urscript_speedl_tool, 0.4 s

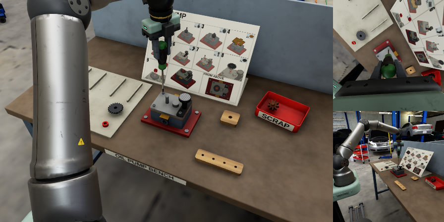R -21 492 766, 0 100 0, 81 0 59, 33. Camera 741, -1 70 71, 100 1 0

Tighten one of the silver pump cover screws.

speedl(in_tool([0.000, 0.002, -0.002, 0.00, 0.00, -2.06]), a=5)
rq_move(253)
